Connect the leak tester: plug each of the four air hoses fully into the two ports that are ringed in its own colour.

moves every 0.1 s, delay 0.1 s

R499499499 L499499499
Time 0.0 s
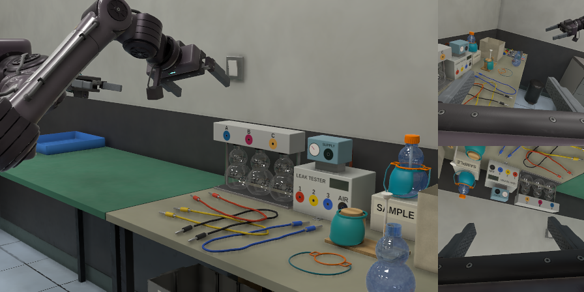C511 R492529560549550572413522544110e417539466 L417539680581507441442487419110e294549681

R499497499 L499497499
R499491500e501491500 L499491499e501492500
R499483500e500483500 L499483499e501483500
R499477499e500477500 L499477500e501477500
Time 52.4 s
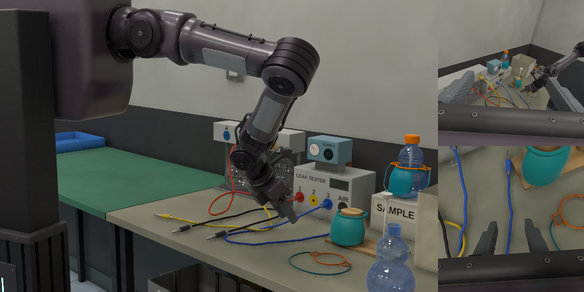C511 R546617605553582524541500409041e534516524 L434514691595507468469487406110e315525655

R508509504
R517519508500498500500
R521523509500497500500
R521523509500498500500
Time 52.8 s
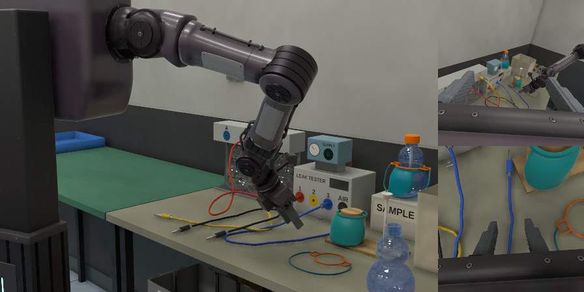C511 R552624608552582525543500410041e533522525 L434514691595507468469486406110e315525655

R517521507500499500500
R511518505
R506509503
R501502500
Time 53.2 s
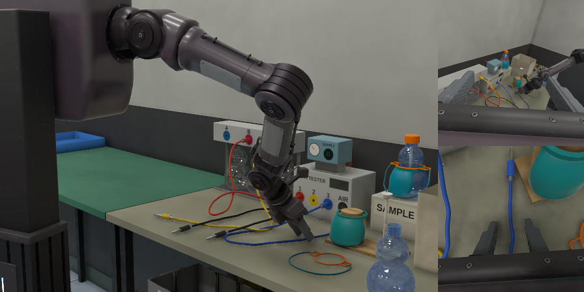C511 R558632611552582525544500410041e531529527 L434514691595507468469486406110e315525655

hold
R499499499500500500460
R500499499
hold
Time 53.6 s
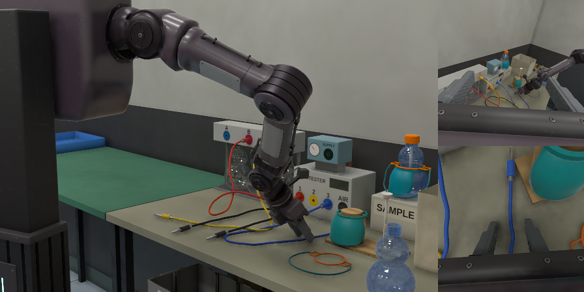C511 R558631611552582525544500410041e531529527 L434514691595507468469487406110e315525655

hold
hold
hold
hold
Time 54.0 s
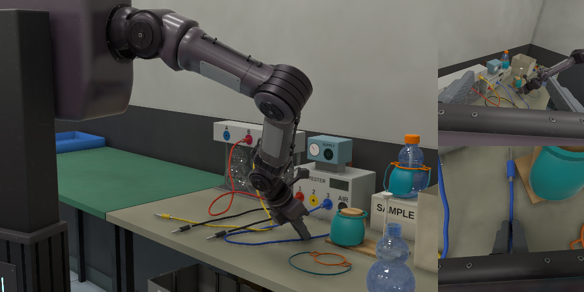C511 R558632611552582525544500410005e531529527 L434514691595507468469486406110e315525655

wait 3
R494498496500499500500
R488497493500497500500
R482496489500496500500
R477495485500496500500
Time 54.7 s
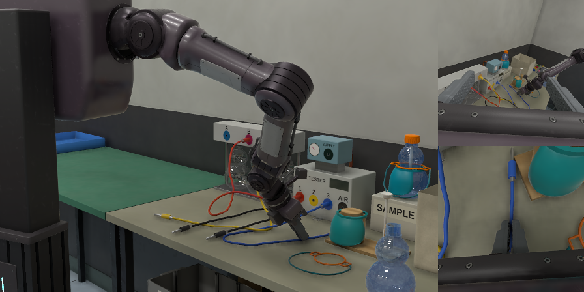C511 R555631609551582527547500412005e532526525 L434514691595507468469486406110e315525655

R473498483500495500500
R473500483500494500500
R477501486501495500500
R483502490501497500530
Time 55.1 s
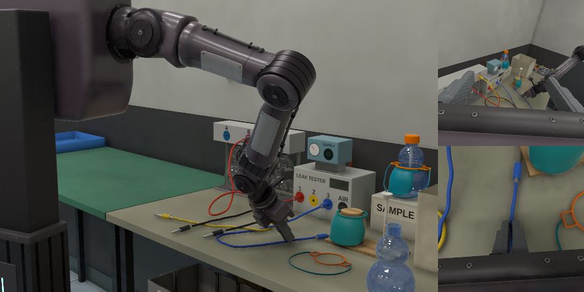C511 R543630602548582530553500415005e532521522 L434514691595507468469486406110e315525655

R491502494
R497500498
hold
hold
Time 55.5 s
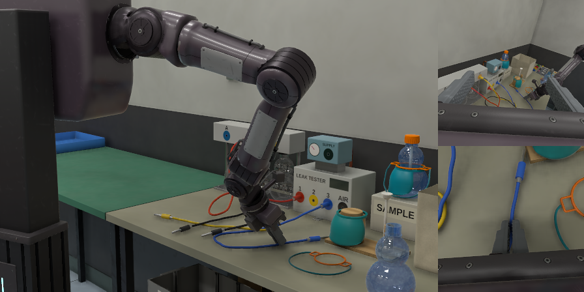C511 R540631600548582532555500416018e532521522 L434514691595507468469486406110e315525655

hold
hold
R500494500
R502488501
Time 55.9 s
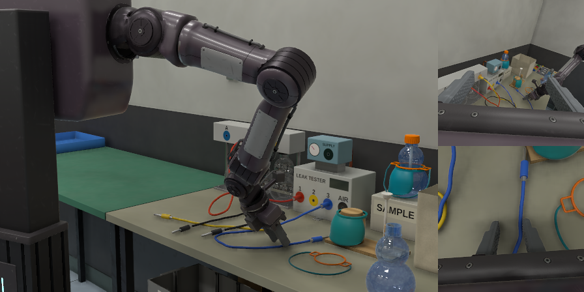C511 R540631600548582532555500416035e532520522 L434514691595507468469486406110e315525655

R508481504500501500500
R513477508500502500500
R517477511500503500500
R518480511500503500500
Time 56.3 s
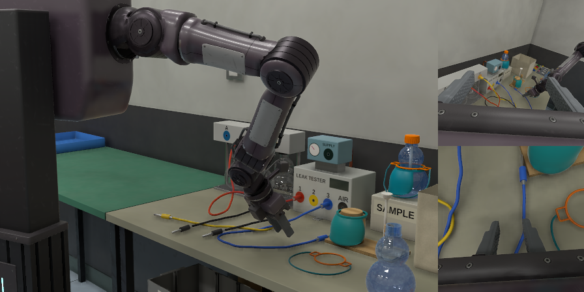C511 R545622603549582531553500415035e534514523 L434514691595507468469486406110e315525655

R515485508
R508492504500501500500
R503496502
hold
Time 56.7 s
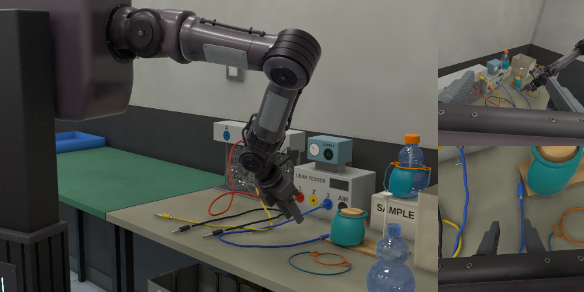C511 R550617606549582529551500414035e535513523 L434514691595507468469486406110e315525655

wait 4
R499500499
hold
R499500499
hold
hold
R506509496500501500500
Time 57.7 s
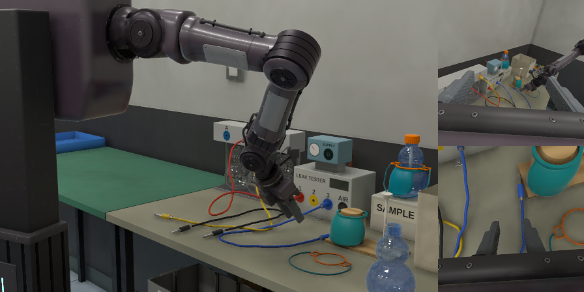C511 R550617606549582529551500414035e534513523 L434514691595507468469486406110e315525655

R513519494499503500500
R516524493499503500500
R516523495500502500500
R514521498
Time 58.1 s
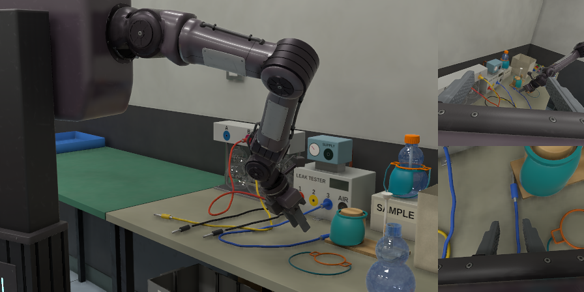C511 R556626604550582527548499412035e533520524 L434514691595507468469486406110e315525655

R510516502e498515506
R505508502
R501502501
hold
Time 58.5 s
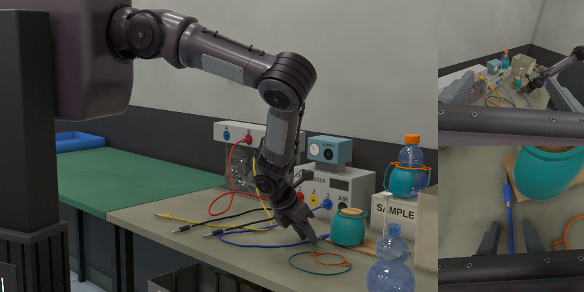C511 R560632605550582527547499412035e533524525 L434514691595507468469486406110e315525655

R499499499500500500466
hold
hold
hold
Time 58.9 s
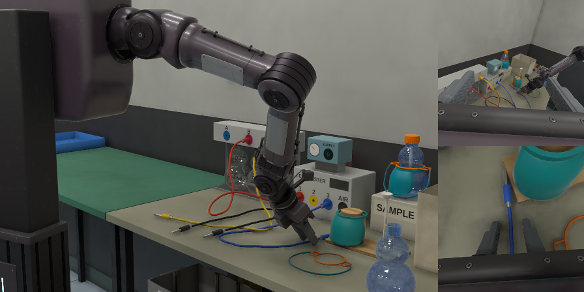C511 R560632605550582527547499412023e533524525 L434514691595507468469487406110e315525655

hold
hold
hold
hold
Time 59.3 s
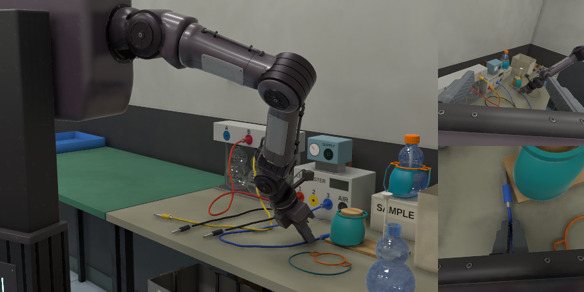C511 R560632605550582527547499412005e533524525 L434514691595507468469486406110e315525655

R497495502
R495491506501498499500
R490491513501495499500
R486493518501493500500
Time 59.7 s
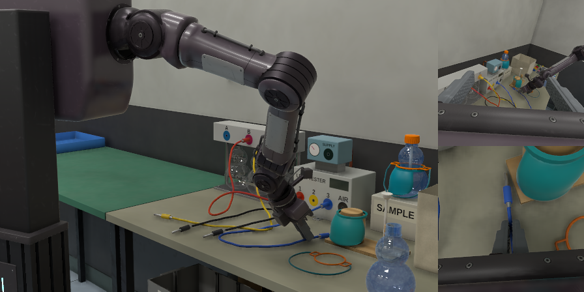C511 R558629607550582528549500413005e533523525 L434514691595507468469486406110e315525655

R483498521500492500500
R484503520500492500500
R488506514500495500500
R493507507500497500526
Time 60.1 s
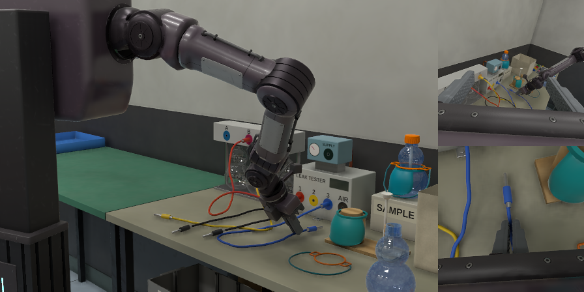C511 R552629616547582534559500419005e532528527 L434514691595507468469486406110e315525655

R496505502
hold
hold
hold
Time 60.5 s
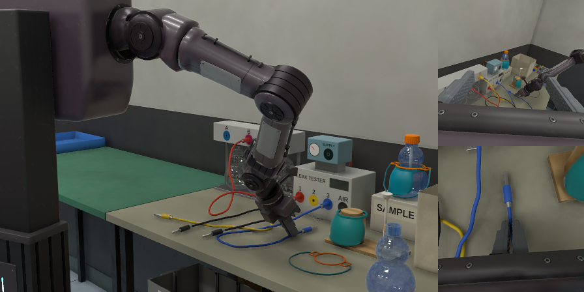C511 R550631617546582535560500420015e531530528 L434514691595507468469487406110e315525655

hold
hold
hold
R502499500500506500506
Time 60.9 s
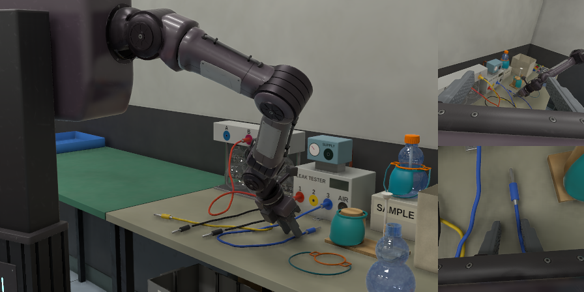C511 R550631617546582535560500420031e531530528 L434514691595507468469486406110e315525655

R504498500500512500500
R505498501500515500500
R505499501500517500500
R506500502500518500500
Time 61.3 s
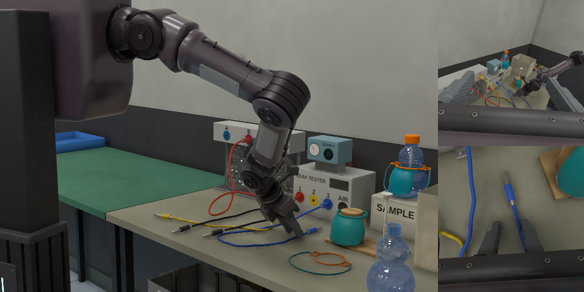C511 R553631618551582526545500411037e529535530 L434514691595507468469486406110e315525655

R507500503500516500500
R510500506500509500500
R512500509500503500500e499507512
R513500510
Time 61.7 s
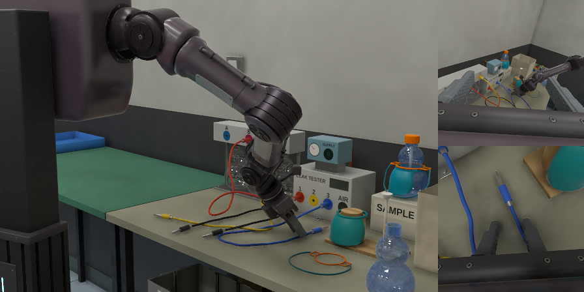C511 R557631620555582516527500404037e527541535 L434514691595507468469486406110e315525655

R513500510
R511499509
R507499507
R504499503
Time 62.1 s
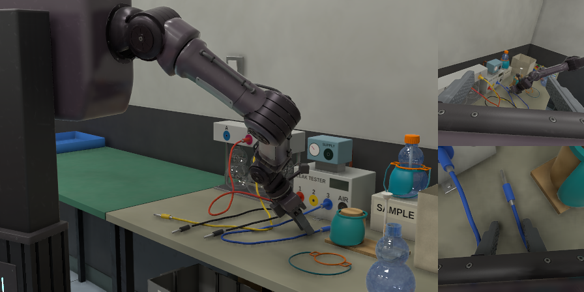C511 R562631625555582516527500404037e527543538 L434514691595507468469486406110e315524655

hold
hold
hold
R501499502500500500495
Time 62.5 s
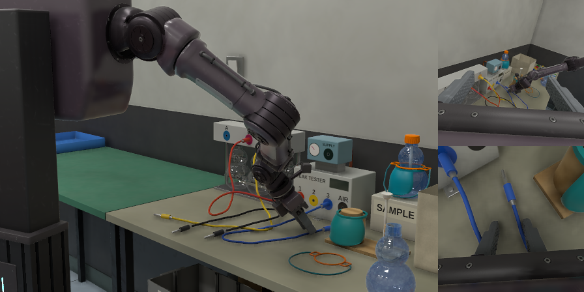C511 R562631625555582516527500404037e527543538 L434514691595507468469487406110e315524655

R503499507
R506499512
R509499514
R512499514501500500500
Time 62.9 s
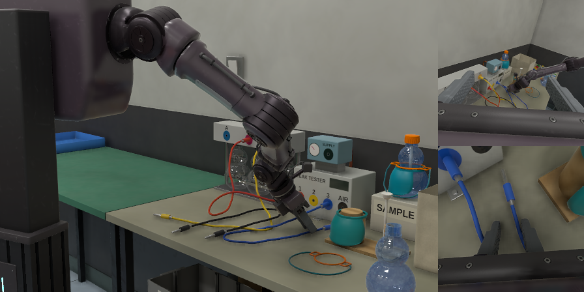C511 R565631629555582516527500404032e526545542 L434514691595507468469486406110e315524655

R513499512
R513499509
R512499506
R507499503
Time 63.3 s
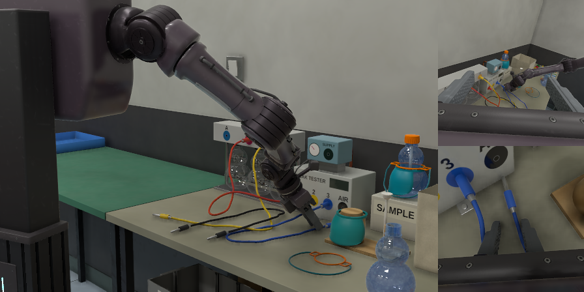C511 R570631634555582516528500404031e526547546 L434514691595507468469486406110e315524655

hold
hold
R508499498500500500500
R515499497500499500500
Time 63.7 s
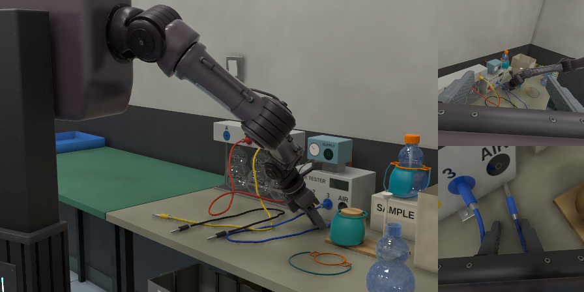C511 R571631635555582516528501404031e526547547 L434514691595507468469487406110e315524655

R516499500500498500500
R512500503500497500500
R507499504500497500500
R504499502
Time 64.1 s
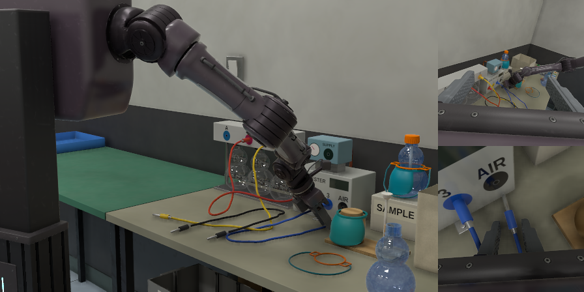C511 R578631635554582518531500405032e527546549 L434514691595507468469486406110e315524655

R502499501
hold
hold
hold
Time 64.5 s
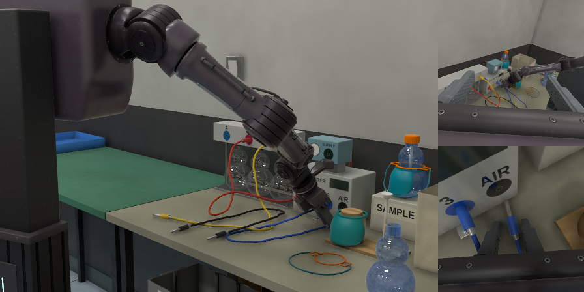C511 R579631636554582518532500405032e527546549 L434514691595507468469486406110e315524655

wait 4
R499499498499499500469
R498499497
hold
hold
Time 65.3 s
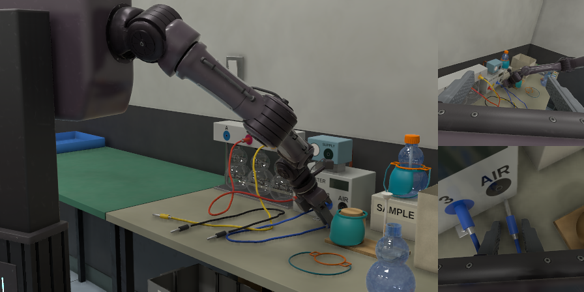C511 R579631636554582518533499405029e527546549 L434514691595507468469486406110e315524655

hold
hold
hold
hold
R493492493
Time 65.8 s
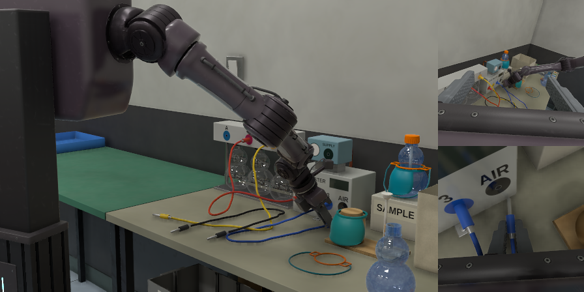C511 R579631636554582518533499405012e527546549 L434514691595507468469486406110e315524655

R487483488500500499500e506490484
R483471488501499498500
R480462493501498498500
R480455504501497497500
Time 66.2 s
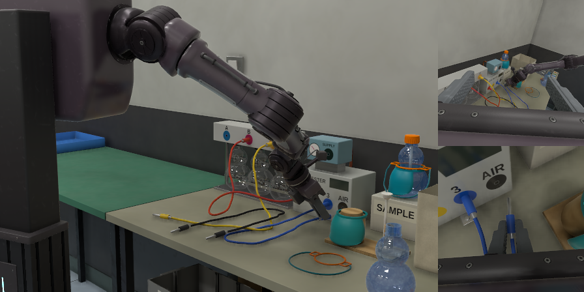C511 R572620632555581520534500406012e530540540 L434514691594507468469487406110e315525655

R481452515501497495500
R482452522501498495500
R481453526501498495500e497510519
R480454527501498496500e494515526
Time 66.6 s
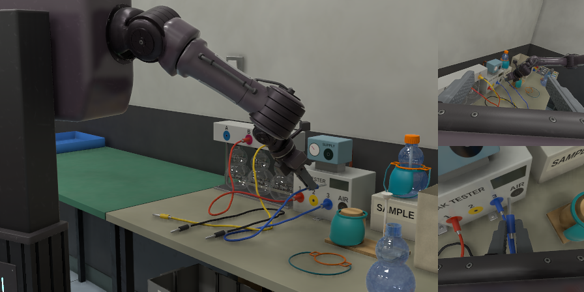C511 R563599640560576524538499408012e529541543 L434514691595507468469486406110e315525655

R478456528501498496500
R475460529501498497500
R472461531501497497500
R470464532501497498500e461535545
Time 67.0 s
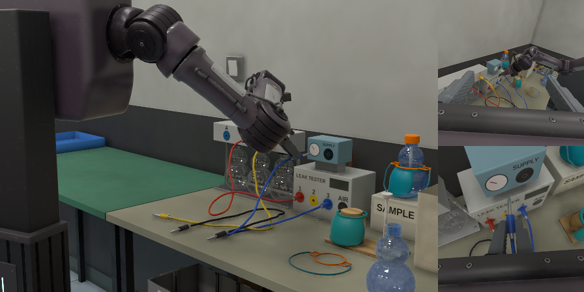C511 R553581654563573528542499409012e521553559 L434514691595507468469486406110e315525655

R468467531500497499500e459528543
R464473531500497500500e466515542
R461475533500496500500
R459481533499496501500
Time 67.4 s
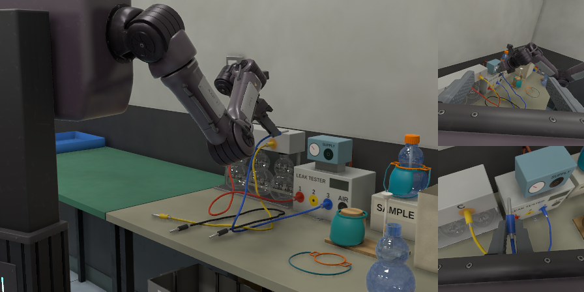C511 R538569668562573531546498411012e504562577 L434514691595507468469486406110e315525655

R458487533499496502500
R457494533500495502500
R457499533500494503500
R457505533499494504500e489486530
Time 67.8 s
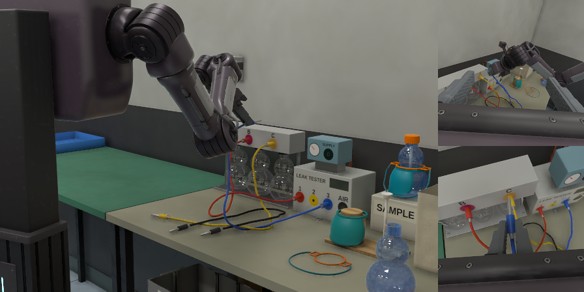C511 R519566683557575534552498415012e497559590 L434514692595507468469486406110e315525655

R458510534498495504500e491483530
R460515535498495504500e497480528
R463520536499494505500
R468523537499494505500
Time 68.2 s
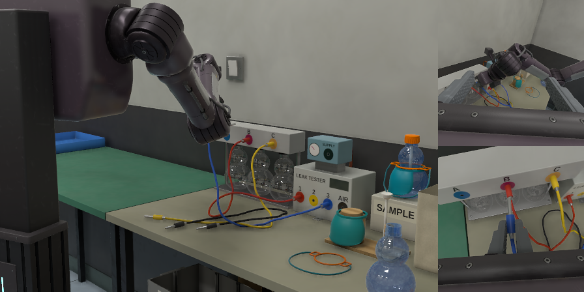C511 R501573700550579535559499419012e495551603 L434514692595507468469486406110e315525655

R474525537499494504500
R486523535499494503500
R497518532500495502500
R506509524501497502500
